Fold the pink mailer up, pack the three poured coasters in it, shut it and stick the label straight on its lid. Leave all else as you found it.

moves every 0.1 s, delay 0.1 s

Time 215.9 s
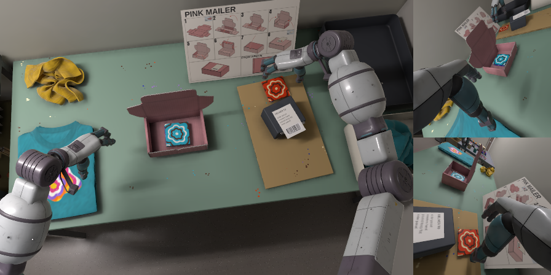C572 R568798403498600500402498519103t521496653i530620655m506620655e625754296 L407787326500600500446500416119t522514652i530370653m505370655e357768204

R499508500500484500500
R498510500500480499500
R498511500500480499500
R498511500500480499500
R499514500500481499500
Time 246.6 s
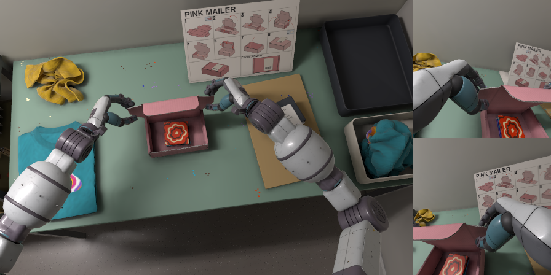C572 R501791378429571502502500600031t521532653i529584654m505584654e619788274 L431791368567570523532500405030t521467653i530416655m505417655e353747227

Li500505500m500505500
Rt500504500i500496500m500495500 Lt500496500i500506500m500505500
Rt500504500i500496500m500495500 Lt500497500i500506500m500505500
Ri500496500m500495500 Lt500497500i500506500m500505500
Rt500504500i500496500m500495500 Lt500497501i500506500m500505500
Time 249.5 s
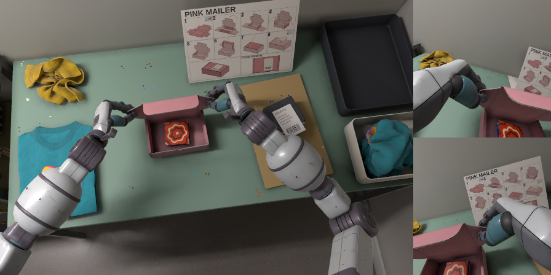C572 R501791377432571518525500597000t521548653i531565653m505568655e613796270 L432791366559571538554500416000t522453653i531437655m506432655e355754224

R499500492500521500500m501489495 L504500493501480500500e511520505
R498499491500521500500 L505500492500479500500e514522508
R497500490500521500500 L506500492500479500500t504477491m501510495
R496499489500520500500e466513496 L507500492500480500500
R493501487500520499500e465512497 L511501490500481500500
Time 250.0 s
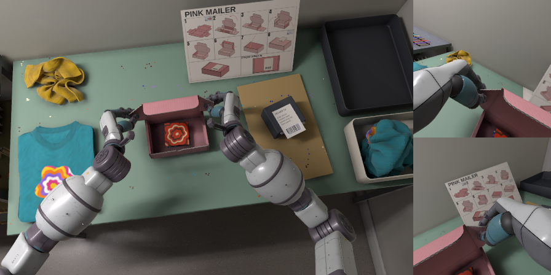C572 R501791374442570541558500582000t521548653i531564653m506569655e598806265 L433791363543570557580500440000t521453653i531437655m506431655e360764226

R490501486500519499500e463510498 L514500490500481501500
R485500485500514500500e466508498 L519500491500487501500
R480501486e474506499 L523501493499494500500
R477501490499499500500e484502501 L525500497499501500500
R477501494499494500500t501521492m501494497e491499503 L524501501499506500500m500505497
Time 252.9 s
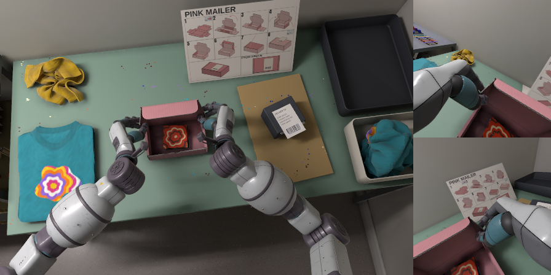C572 R497791364442571540556499583009t525544653i530577655m506570653e595809262 L440791355543571556579501439009t524457653i526424656m506432652e361766225

R511500506500480501500t497488500i500510499m500513501 L488500502500521499500t498510500i504491498
R509500506500480500500t498488500i500509500m500512500 L489500503500520500500t499511500i503493500m500488501
R509500507500480500500t499489500i499508501m499512500 L490500503500520500500t499511500i502493501m500488501
R508501507499480500500t499491500i499507500m499510500 L490500504500520499500t500511500i500492501m500487501
R507500507499480500500i500504500 L491500504500520499500t500507500
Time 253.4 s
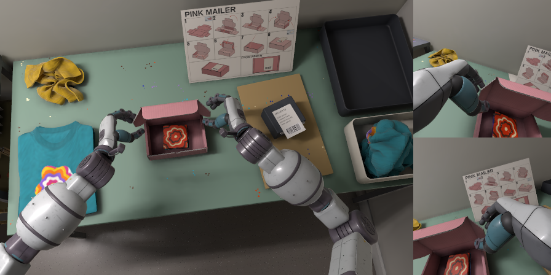C572 R501791365432571518525499597044t522526653i530592655m506590654e614800264 L436791355559571537553500415042t521474653i530411654m506412654e352752218

R505500507500480501500 L492500505500520499500t500503500
R505501507500480501500e524472513 L492499505500520500500i500499500
R505501507500480500500 L493499505500519500500
R505500507499481500500 L493499506500519499500
R505501507499481501500 L494500506499519499500
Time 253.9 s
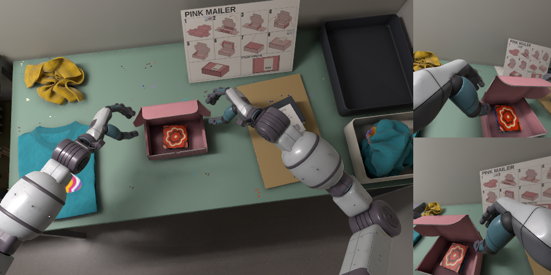C572 R504791368430572494491499600052t521522653i530594654m505594654e627786271 L433791357568571515521500402052t521479653i529406655m506406655e349742220

R504501507499480501500 L494499507499519499500e506503517
R503501509498481502500 L495500508499519497500e510510520
R501501510496481503500 L495500509498519495500
R499502512493483505500 L497502511496518493500
R498502514491484506500 L498502514494516491500
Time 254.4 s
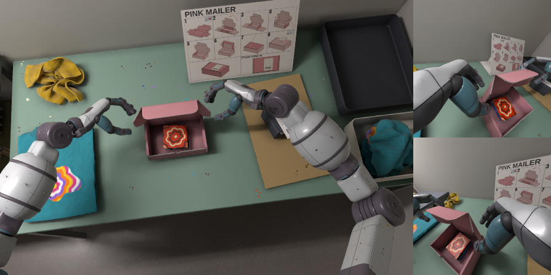C572 R505791371434568468458502591052t521522653i530594654m505594654e627778279 L430791359573568489488497401052t521479653i529406655m506406655e353744229

R496503515489486508500 L500502516492514490500
R495502515488488509500 L501502516491512489500
R494504515487489509500 L501502516490511488500
R493503515487489508500 L501503516490510487500
R492503515486490508500 L502503517490510487500
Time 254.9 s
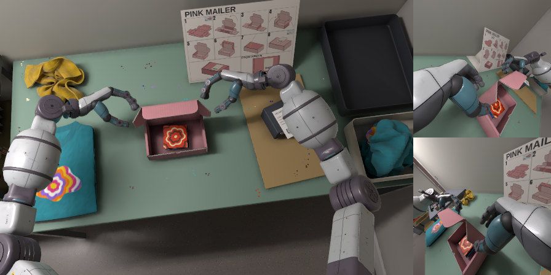C572 R503792377436549441438512577052t521522653i530594654m505594654e611778289 L430791366579549463464488407052t521479653i529406655m506406655e366754248

R493503514487490508500 L502503516490510488500
R496502509491494505500 L502502511493507493500
hold
R501499499500500500500
R500498498
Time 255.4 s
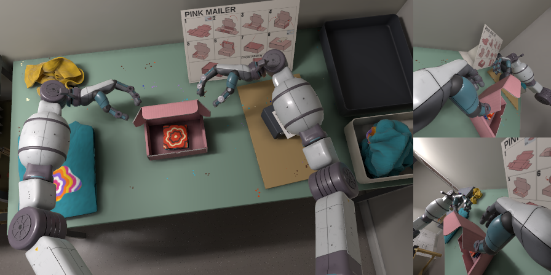C572 R501792382439533428428517568052t521522653i530594655m505594654e594774298 L431792371580532449452484414052t521479653i529406655m506406655e381757265

L500499499500500500500
L500501501
hold
hold
R500500500
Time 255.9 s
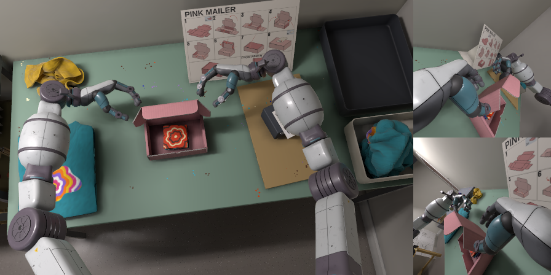C572 R501792381439533428428516568052t521522653i530594655m505594654e594774298 L431792371580533449452484414052t521479653i529406655m506406655e381757265

hold
hold
hold
hold
hold
hold
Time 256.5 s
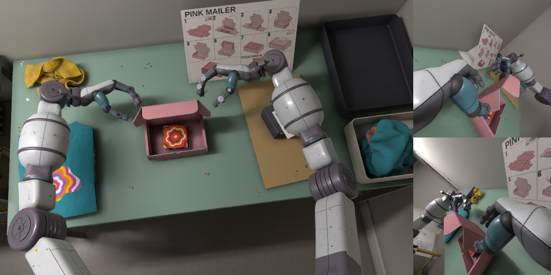C572 R501792381439533428428516568052t521522653i530594655m505594654e594774298 L431792371580533449452484414052t521479653i529406655m506406655e381757265

hold
hold
R500500499
R500499499
hold
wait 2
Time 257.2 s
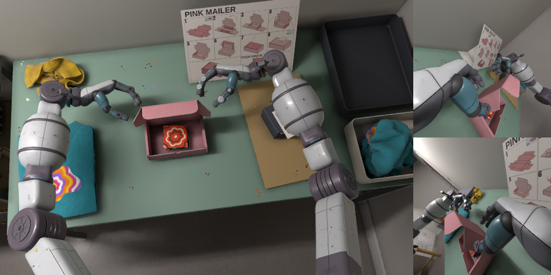C572 R501792381439533428428516568052t521522653i530594655m505594654e594774298 L431792371580533449452484414052t521479653i529406655m506406655e381757265

R494500495501500500500 L507500499501501500500
R488500490502501500500 L514500497502501500500
R484500487 L517500493502501500500e493502492
R486500486502501500500 L515499491502500500500
R487500485 L515500489
R488500483e507507492 L515501489
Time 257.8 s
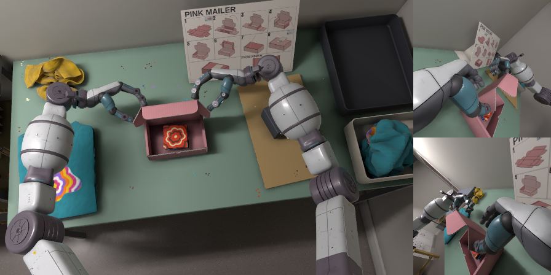C572 R495792377439535429429514569052t521522653i530594655m505594654e596778295 L437792368579534449451486414052t521479653i529406655m506406655e379758262

R486501485e504506494 L516501491500500500500
R484500487e500505496 L517500494
R482501490 L518501497t501499500
R482500493t501500500 L516501500
R487500496 L511500501
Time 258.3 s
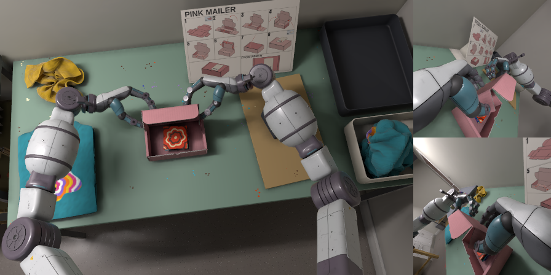C572 R488792370439535429429514569053t520521653i530594655m505594654e597781293 L445792365579535449451486414053t520480653i529406655m506406655e377760259

Lt501498500
Rt502501500 Lt501497500
Rt503501501 Lt502497500
R499501500500501500500t502500500i500498500m500498500 L501500500500499501500t501499500i501502500m500502500
R498501500502504498500i500495500m500495500 L502501500501496503500i501505500m500505500
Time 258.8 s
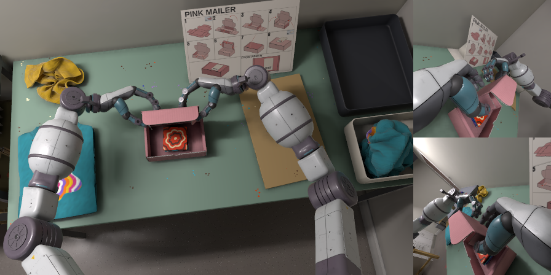C572 R485792369439535429429514569054t520520653i530594655m505594654e595782293 L448792365579534449451486414053t521479653i529406655m506406655e377760259

R497501499504508496500t501501500i500492500m500492500 L504501500502493505500i500508500m500509500
R496501499504508495500t500501500i500490500m500490500 L504501500503492506500i500510500m500510500
R496501499504507496500t500501500i500490500m500489500 L504501500503493505500t500499500i500511500m500511500
R496501501503506496500i500489500m500489500 L503502502502494505500i500511500m500505500
R497502502503505495500t501505500i500501500m500502500 L503502503501495505500i500505500m500505500
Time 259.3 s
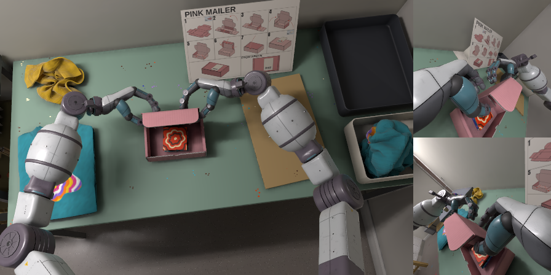C572 R484792369435542437436514576044t520518653i530583655m505582655e600782291 L449792365580542458460486409042t521480653i530418655m506418655e373759254

R497501503503504495500t501510499i500501499m500503499 L503501503501496505500t500497500i500501500m500501500
R497502503502504495500t502516498i500497498m501502498 L502501503501496505500t500491499i500502499m500502499
R497503503502503496500t501518497i499493497m501497498 L502502503501497505500t501485498i500506497m500503498
R497502503502502496500t501513498 L502502504500498505500t501484498i500507497m500504498e496490502
R497501503502502494500t500512498i500493499m500494500 L502502503500498506500t500487498i500508497
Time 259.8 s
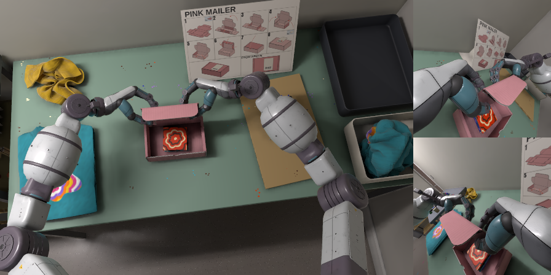C572 R482793370434550444443516581027t523531652i530576653m506580653e602780291 L450793367579550464468484407030t522474653i530425654m506423654e370756252

R497500503501502493500e504487508 L501501503500498507500i499507498
R497499502501502495500t500508499i500495500m500495500 L501500501500499505500t498491498i499510498m500505499
Rt500507499i500495499m500495499 L500500501
Rt501508499i500494499m500495500 L500501500500500501500t499493499i500509498m500505500
R500500501t501509499i500493499m500496500 L500501500t499494499i500508498m500504500
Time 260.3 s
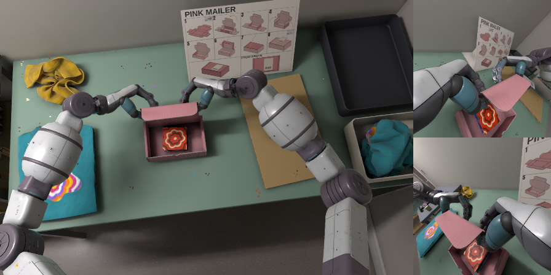C572 R481794371437556446447519583011t522540651i530570652m506573652e604777293 L451793368576556466471481406010t523462651i529433652m506430652e369752254

Rt501510498m500496500 Lt499493499i500509498m500504500
Rt501511497i500491497m500496499 Lt499491499i500509498m500504500
Ri499491497 Lt499491498i500510497m500504500
Rt501510498i499492498m500498500 Lt498493498i500507498m500502500
Rt500508498 Lt498497499i500504499m500501500
Rt500507498i500494498m500499500 Lt498500500i500502499m500499500
Rt500504500i500496499m500501501 Lt498501501i500501500
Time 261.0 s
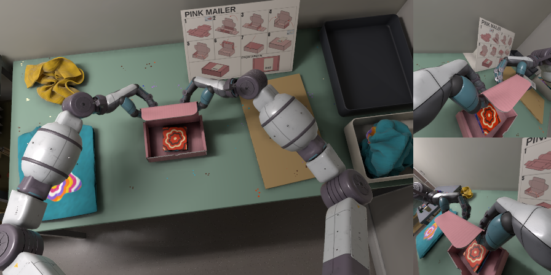C572 R481793372436556447447519583008t522540652i529568654m506567653e604777293 L451793369576556467472481406007t523462652i530434654m506435653e368752253

Rt500502500i500498499m500502501 Lt498502500i500500501
Rt500501500i500499500 Lt498501500m500498501
Rt501500500 Lt498501500
Rt500499500i500500501 Lt499500500i500499500
Ri500501500m500501500
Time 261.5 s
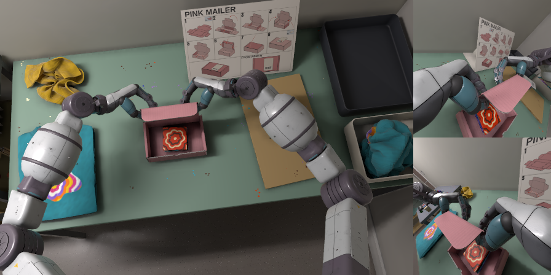C572 R481794371436556447447518583012t522537653i529568654m506569654e604777293 L451793368575556466472481406013t522467653i530434654m506433654e368751253

Rt500501500
Rt500501500 Lt499499500
Rt500503499
Rt501506499i500499500m500499500 Lt500499500
Rt501507499i500498500
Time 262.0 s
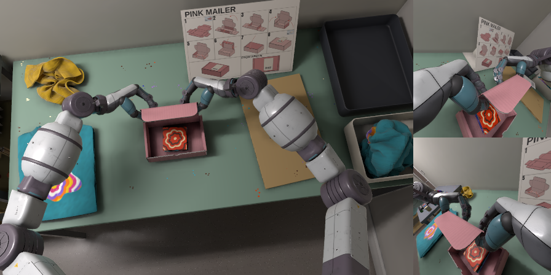C572 R481794371437556447447519583015t522534653i529569654m506570654e604777293 L451793368575556466472481406015t521469653i530434654m506432654e368752254

Rt501508498i500497499m500498499
Rt501505499i500498499m500499500
Rt500503499
Rt500502500i500499500
Rt500502500m500501500
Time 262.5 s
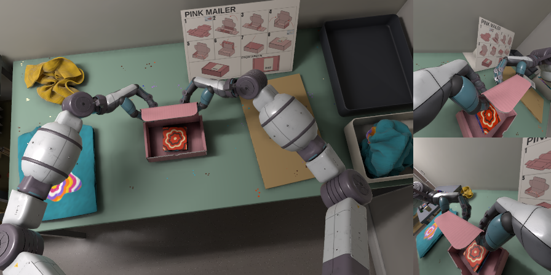C572 R481794371437556447447519583010t523537652i530569654m506568654e604777293 L451793368575556466472481406016t522469654i530433654m506432654e369752254

Rt500502500
Rt500501500
Rt500501500i501500500
hold
Rt500501500i500501500
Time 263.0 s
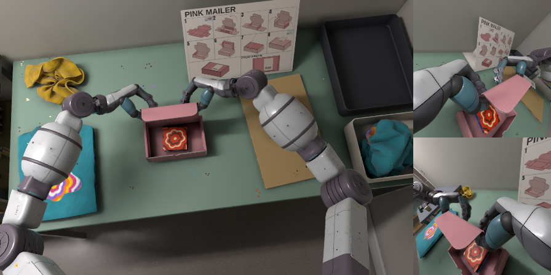C572 R481794371437556447447519583013t522535653i530569654m506569654e604777293 L451793368575556466472481406016t522469654i530433654m506432654e369752254

Rt500501500
R500501500499498501500t500501500 L501502499499501499500t500499500
R503501500498496503500t500501500i500499500 L499502499499503496500t501500500
R505501500496495505500t500500499i501500500m500501500 L497502498499505495500t500501500m500499500
R506501500496495506500 L496501498498506494500i500499500
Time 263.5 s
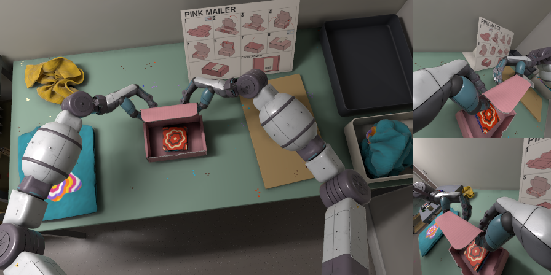C572 R482793371437555445445519581015t523534653i530570654m506569654e603777293 L450793368576554464470481407017t522470654i530433654m506432654e369752254

R507500500496495506500t499500500i500500499m500502500 L496501498498506494500t499501500m500498500
R507500500496494506500t500499500 L495501498498505494500i500500499m500498500
R507499500496494505500t500496500i499503499m500505499 L494500498498505494500t499504499i500497499m500494500
R507499500496494505500t499493500i499512500m500513500 L494499498499505494500t499505499i500487500m500487500
R508499501495494506500t499490499i499517499m500516499 L494499499499506494500t499507499i499484499m500484500
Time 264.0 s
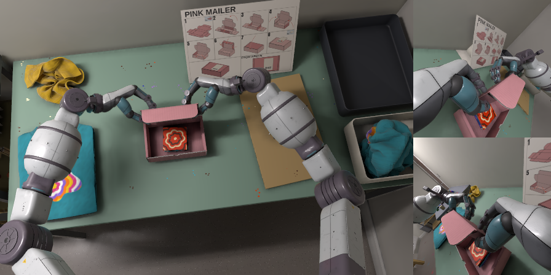C572 R484793370438544435436518574024t522530653i530575654m506574654e599779293 L448793367577545456459482410026t522474654i530427655m506428654e373756257

R509500501495494507500t499488499i499517499m500515500 L494499499498506494500t500509499i499481497m500485500
R513500502496495506500t500491500i500510500m500510501 L495500499498505494500t500509500i500486499m500488500
R521500503t500497501 L495501499498505494500t501508501i500490501m500489501
R528500505499499501500t500501501i501500501 L495499499497506496500t500508501i500492502m500489501
R531499505t500503500 L496496501496508500500t500509500i500492501m500489500
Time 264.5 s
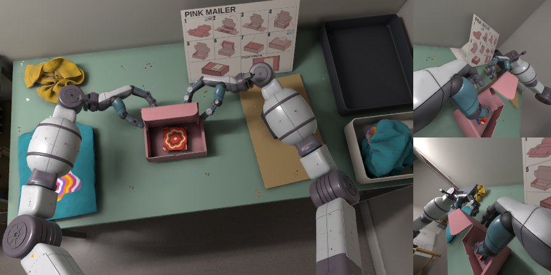C572 R491793371440534428428516568058t521516653i530595654m506594655e597780293 L445793366577536448450485415062t521487653i530403654m506406654e378759260

R529500507503497499500t500504500 L497494502494508506500t500507500i500493500m500491500
R527501509508494498500 L498493502493508513500t500504500
R520500510512491497500t500503500 L499492501493508517500t501500500m500498500
R512500509514490497500 L499490501494507518500t500498500e504470519
R505501507516489497500 L500490501494506518500t500497500e504470518
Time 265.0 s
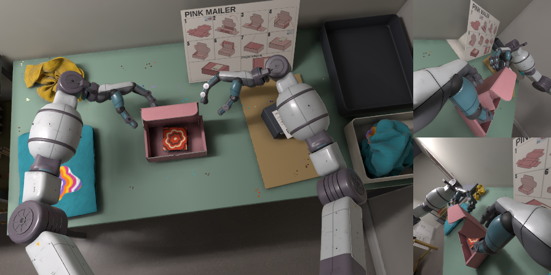C572 R505793375445542427424511564053t521521653i530594655m506594655e600776295 L443790366565539434442469425082t521496654i530394655m506393655e383752270

R503501507516488496500 L501488501494506519500t500497500
R503501506516488496500 L503489501494506519500t500497500
R502500506516489496500e495483511 L505487502494505519500
R502501506517489496500e497485509 L507487502493504519500
R502500505517489496500e497487509 L510486502493503519500
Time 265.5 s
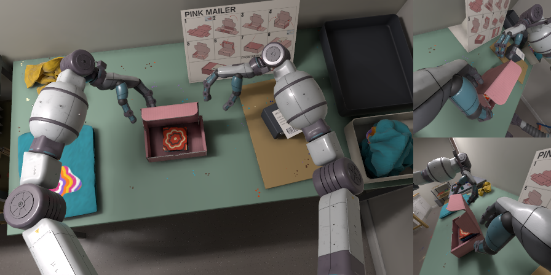C572 R508794378463564433413500549052t521522653i530594655m506594655e596768301 L443785365543548424450443435078t521492653i530394655m506393655e386738279

R502501505516489497500 L515489503494502518500
R502501505516489497500 L523491504495500517500
R502500505516489497500 L530495504496499516500
R501501504516489496500 L533498504497498514500
R501503504516489496500 L533499504498497512500e519489514
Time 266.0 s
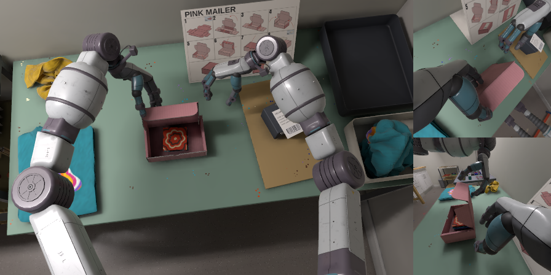C572 R510795382479584449405494530052t521522653i530594655m506594655e595763305 L452780367527550418470423443078t521492653i530394655m506393655e396728288

R500503504516489496500 L531499504499496510500e517489513
R498505503516488497500 L524499503499497508500
R495509503516489497500 L512499501
R488517501514490497500
R478526497511492497500 L499500500
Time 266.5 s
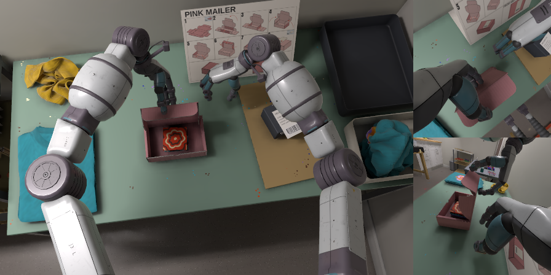C572 R510799385493596472400495508052t521522653i530594655m506594655e595761306 L465779368523552417485418445078t521491653i530394655m506393655e404724294

R471531495507495499500
R472529495e485510498
R480520496501500500500
R491510498
hold
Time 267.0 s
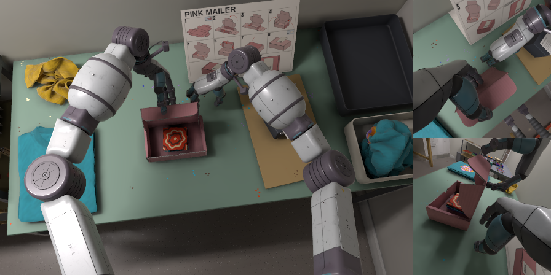C572 R498812383497598483400497500052t521522653i530594655m506594655e588765305 L465779368523552418485418445078t521491653i530394655m506393655e404724294

hold
hold
hold
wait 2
L500502499501499499500t500498500i500503500m500504500
L500505499502498498500t500494500i500505500m500505500
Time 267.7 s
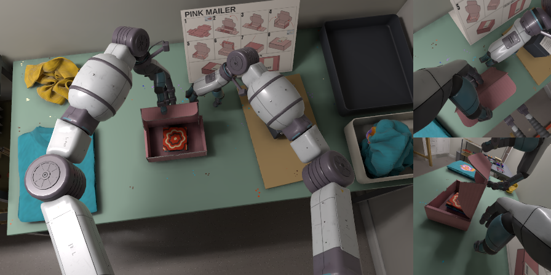C572 R498813383497598483400497500052t521522653i530594655m506594655e588766305 L465779368523552418485418444078t521491653i530394655m506393655e404724294

L500506498503497497500t500491500i500505500m500505500
L500506498504497497500t500496500i500505500m500505500
L501506498503497497500t500497500i500504500m500504500
L501506498504497497500i500502500m500501500
R500500500 L501505492509498499500t500495500i500502500m500501500
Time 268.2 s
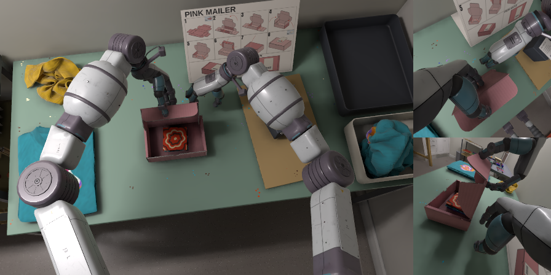C572 R498813383497598483400497500052t521522653i530594655m506594655e588766305 L466783367529555422484422439064t522485654i530401655m506401655e398727290

R499500500 L502504484514499501500t500493499i500503499m500502499
R493500498 L502503479517500501500
R487502497 L503503478518500501500i500503500
R479505496 L503505478518500502500m500502500e465498469
R474506497 L502506479518500502500t501496500e468498470
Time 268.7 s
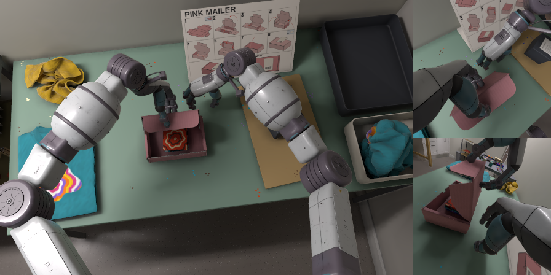C572 R494813383497598483400497500052t521522653i530594655m506594655e586766305 L467785360529574440486441420059t521482653i530404654m506401654e383728279

R470506496 L502507480518500501500t501495500i500502500m500503500e471501470
R468506495 L502509479517500501500m500504500e474503471
R468506495 L502511480517500502500t500497500m500503500e477504472
R468506495500501501500 L503513480517499502500t500498500i500501500e479504473
R470506495 L502514481517499502500t500499500i500499500m500502500
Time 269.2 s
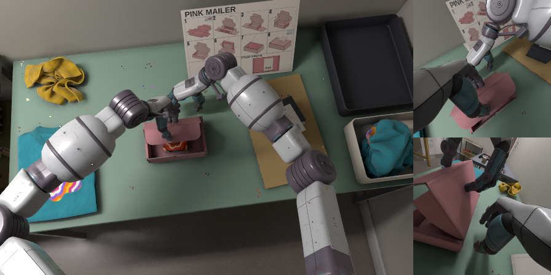C572 R479817380497598482400497500052t521522653i530594655m506594655e576767306 L468789351525591467487470406056t521481653i530405654m506403654e369728264

R472506496 L502515482517500502500t500499500
R476505497 L502516484517500501500m500501500
R482503497 L502515486515500501500t500499500
R491502498 L501511491509500501500t500499500
Lt500499500
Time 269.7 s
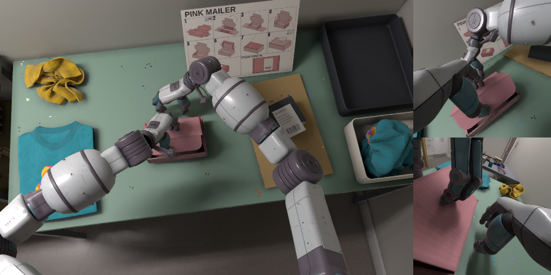C572 R466819378496598482400496501052t521522653i530594655m506594655e566768306 L468796344523597496488498401058t521481653i530404654m506402654e361732251

L500503501500500500500t500499500
Lt500499500
Lt500499500
Lt500499500i500499500
hold
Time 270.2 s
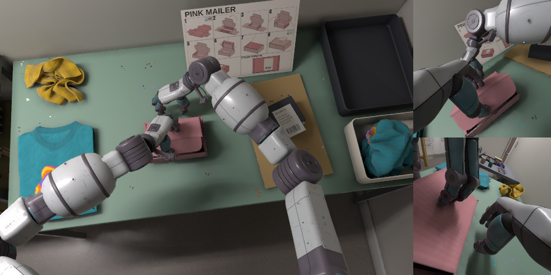C572 R466819378496598483400496501052t521522653i530594655m506594655e566768306 L469796344523597497488500401059t521482653i530404654m506402654e360733250

hold
R501501496
R502501491
R503502489
R502501489
R502501489
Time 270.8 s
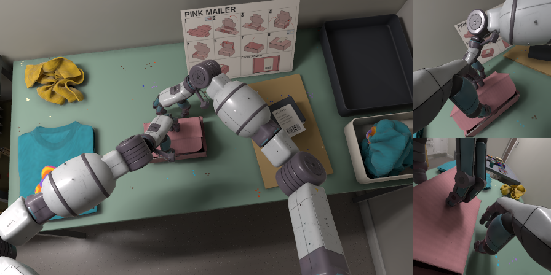C572 R467819375496598483400496501052t521522653i530594655m506594655e569770305 L469796344523597497488500401060t521483653i530403654m506402654e360733250

R502501490
R502501494
R500501498500500500500
hold
Ri499500500
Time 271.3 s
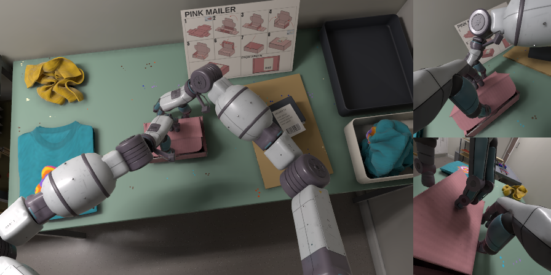C572 R468820372496598483400496501052t520522653i530594655m506594655e572772304 L469796344523597497488500401060t521483653i530403654m506402654e360733250

Lt500497500i500502500m500502500
Rt502499500 L500504499503499500500t500493499i500504500m500503500
L501505498506498500500
L501506497509497500500
Rt502500500 L501506497509497500500t501495500
Rt503500500 L502506497509497500500t502495500i500503500m500504500
